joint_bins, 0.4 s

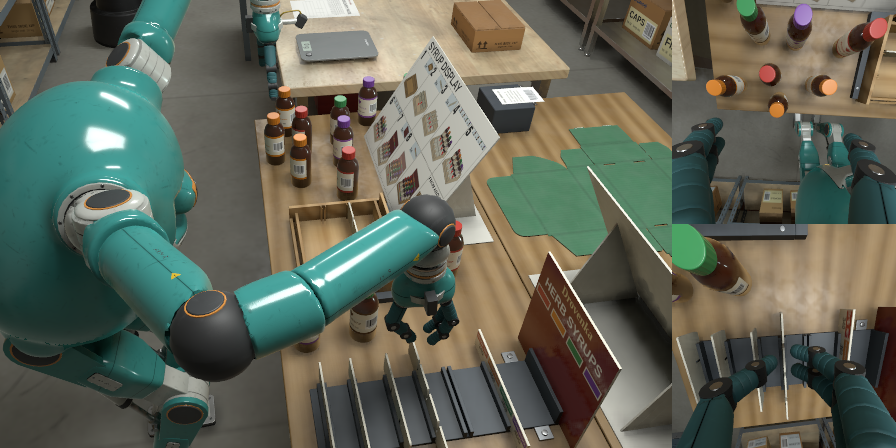R joints 120 94 -85 100 103 -85 32, 524 -374 121, 8 1 -100, 100 0 8, 14, tips 0 -16 146, 12 15 147, -12 15 147. L joints 152 97 -90 127 -55 99 -27, 354 260 235, 0 0 -100, 0 -100 0, 126, tips 0 75 145, 12 -74 147, -12 -74 147. Torso joints 366. Base. Camera 291 -908 856, 13 73 -67, 99 -17 1

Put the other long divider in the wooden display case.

115 131 123 121 125 142 114 27 128 128 128 128 128 128 128 128 128 128 128 128 128 128 128 128 255 128 128 128 128 128 128 128 128 128 128 128 128 128
